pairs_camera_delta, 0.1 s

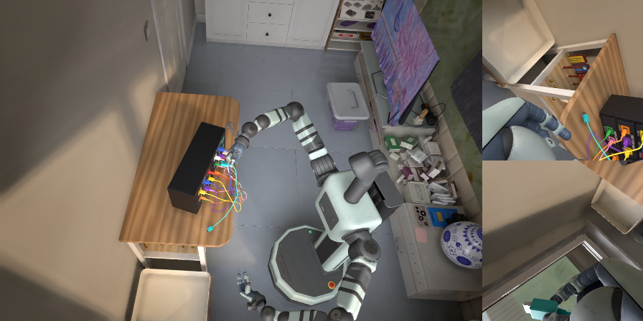R -64 11 1296, -30 43 -85, -38 77 52, 2, tips 11 29 104, 15 48 106, 5 37 53, -9 36 47. L 4 510 1429, -24 -90 36, 56 -43 -70, 15, tips 12 -20 105, 13 -59 106, 6 -37 62, -8 -34 55. Base. Camera 1658, 5 -55 -83

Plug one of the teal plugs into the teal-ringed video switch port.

R: position x=+29 y=+0 z=+40 rotation rx=-4.7 ry=-2.0 rz=-5.0 grip=-1 thumb thumb_x=+3 thumb_y=+14 thumb_z=-5 index index_x=+1 index_y=-14 index_z=-6 ring ring_x=+0 ring_y=+0 ring_z=+0 | L: position x=+0 y=+0 z=+0 grip=+1 thumb thumb_x=+0 thumb_y=+0 thumb_z=+0 middle middle_x=+0 middle_y=+0 middle_z=+1 ring ring_x=+0 ring_y=+0 ring_z=+0
